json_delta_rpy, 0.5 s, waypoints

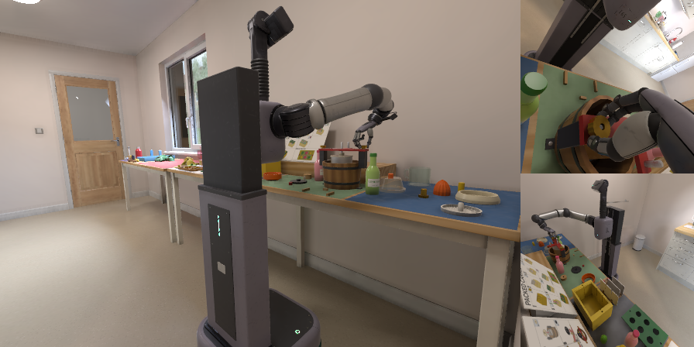R 515 -188 942, 0 1 -100, -72 70 0, 22, tips 12 22 104, 20 57 105, 4 56 104, -8 34 53. Base. Camera -609 -688 998, 68 72 -15, 73 -69 -3

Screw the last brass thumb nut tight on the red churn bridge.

{"arm": {"position": {"x": -0.5, "y": -0.7, "z": 0.1}, "rotation": {"roll": -0.5, "pitch": -0.2, "yaw": -63.9}, "grip": 0.08, "thumb": {"thumb_x": 3.8, "thumb_y": 23.3, "thumb_z": -8.4}, "index": {"index_x": -1.9, "index_y": -14.2, "index_z": -4.7}, "middle": {"middle_x": 0.1, "middle_y": -10.7, "middle_z": -4.6}, "ring": {"ring_x": 0.0, "ring_y": 0.0, "ring_z": -4.0}}, "base": {"forward": -0.1, "left": -0.2, "turn_left": 0.0}}
